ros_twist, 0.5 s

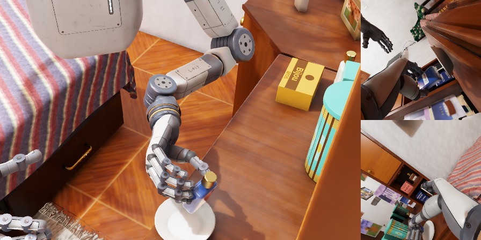R 552 -111 242, -3 100 2, 100 3 -2, 96, tips 15 -12 123, 21 106 124, 4 106 125, -13 107 122, -28 104 102. L 496 125 100, 85 53 -6, -53 85 -1, 41, tips 15 -17 124, 21 -73 126, 4 -73 126, -13 -67 122, -28 -68 109. Camera 927 -12 711, -69 17 -71, 24 97 0

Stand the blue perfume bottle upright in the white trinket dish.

right_twist: {linear: {x: 0.000, y: 0.000, z: 0.000}, angular: {x: 0.00, y: 0.00, z: 0.00}}
right_gripper: {position: 0.096}
right_thumb: {thumb_x: 0.000, thumb_y: 0.000, thumb_z: 0.000}
right_index: {index_x: 0.000, index_y: 0.000, index_z: 0.000}
right_middle: {middle_x: 0.000, middle_y: 0.000, middle_z: 0.000}
right_ring: {ring_x: 0.000, ring_y: 0.000, ring_z: 0.000}
right_little: {little_x: 0.000, little_y: 0.000, little_z: 0.000}
left_twist: {linear: {x: 0.014, y: -0.044, z: -0.025}, angular: {x: 0.30, y: -0.36, z: -0.06}}
left_gripper: {position: 0.026}
left_thumb: {thumb_x: -0.001, thumb_y: 0.004, thumb_z: 0.000}
left_index: {index_x: 0.000, index_y: 0.000, index_z: 0.000}
left_middle: {middle_x: 0.000, middle_y: 0.000, middle_z: 0.000}
left_ring: {ring_x: 0.000, ring_y: 0.000, ring_z: 0.000}
left_little: {little_x: 0.000, little_y: 0.000, little_z: 0.000}
